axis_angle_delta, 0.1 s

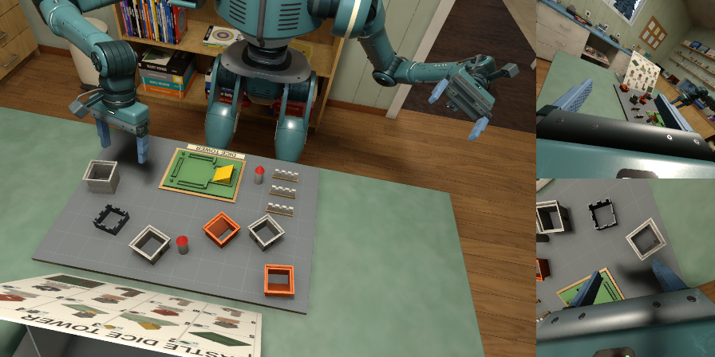R 491 -236 928, 19 -4 -98, -24 -97 -1, 88. L 324 469 1057, 89 -45 -7, -40 -85 36, 110. Base. Camera 982 109 1520, -64 -2 -77, -16 98 10

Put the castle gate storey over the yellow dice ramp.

right position: 1.3 -3.4 -1.1; rotation: -0.08 -0.35 0.93 13.9
base: 0.0 0.0 0.0
